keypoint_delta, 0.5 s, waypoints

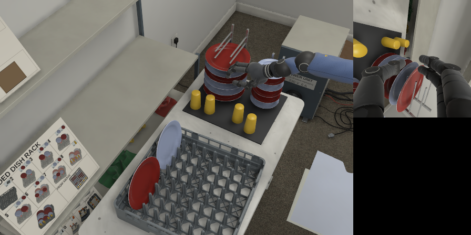R 256 1201 1298, -71 58 40, -54 -81 21, 32, tips 0 -28 176, 15 26 178, -15 26 178. Base. Camera 2219, -1 75 66, 100 1 0

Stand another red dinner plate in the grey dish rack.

R531523520550475581581458602t500500500i500500500m500500500 B500500500
